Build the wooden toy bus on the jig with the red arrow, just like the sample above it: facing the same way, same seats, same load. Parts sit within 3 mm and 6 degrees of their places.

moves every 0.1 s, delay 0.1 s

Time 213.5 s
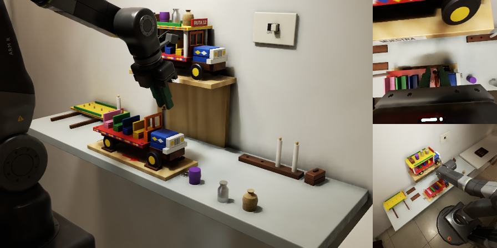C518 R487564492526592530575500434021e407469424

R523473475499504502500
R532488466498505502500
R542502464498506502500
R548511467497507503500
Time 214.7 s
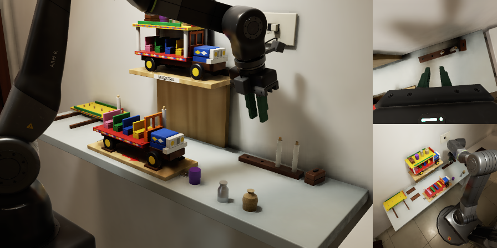C518 R550573472522596517558501419024e453480445

R532517504
R516514502500501499500
R505507501500501499500
R501502500
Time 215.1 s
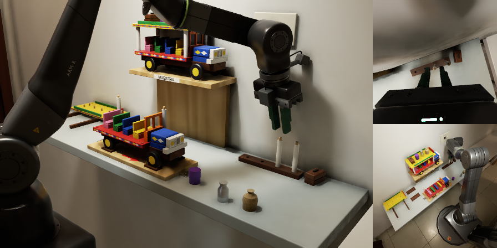C518 R559579473523596516556500417024e462485448

R499500500500500500500
hold
hold
hold
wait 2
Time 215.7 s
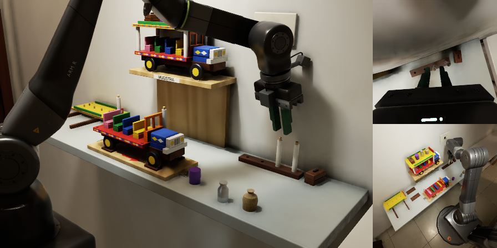C518 R559579473522596516556500417024e462486448

R498498500
hold
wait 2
R498507501
R498515501
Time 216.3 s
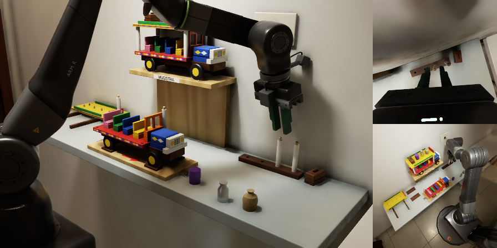C518 R559579473522596516556500417024e462486448

R498520501
R499521500500500499500
R499522500
R498522500
